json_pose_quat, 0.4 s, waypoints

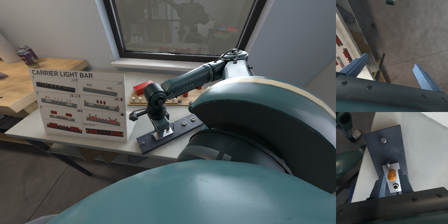R 290 -261 50, 1 0 -100, 92 -39 1, 30. L 482 231 285, 0 0 -100, 0 100 0, 110. Base. Head -52 46. Camera 79 -63 475, 43 -55 -72, -78 -62 0
{"right": {"position": [0.290, -0.261, 0.050], "rotation": [0.004, 0.833, 0.554, 0.003], "gripper": 0.030}, "left": {"position": [0.482, 0.231, 0.285], "rotation": [0.000, 0.000, -1.000, 0.000], "gripper": 0.110}, "base": [0.000, 0.000, 0.000], "head": [-0.899, 0.800]}

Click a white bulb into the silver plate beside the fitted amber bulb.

{"right": {"position": [0.293, -0.269, 0.088], "rotation": [0.000, 0.830, 0.557, -0.002]}}
